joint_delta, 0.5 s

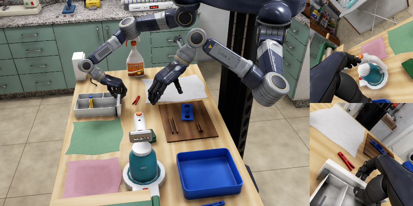R joints 58 73 -104 44 112 -106 -149, 387 -414 72, -8 11 -99, -70 70 14, 21, tips 15 30 124, 24 65 126, 7 66 125, -10 43 57, -22 41 51. L joints 23 77 -62 98 55 -90 36, 516 29 322, 0 1 -100, -90 43 1, 96, tips 15 12 123, 21 -106 124, 4 -106 125, -13 -107 122, -28 -104 102. Torso joints 701. Base. Camera 1226 650 936, -59 -57 -57, -67 74 -4

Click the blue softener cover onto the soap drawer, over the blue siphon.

R500500500500500500500509t500495501i500503499m499504500r500499508l501498506 L500499499500500500500500 B500500500
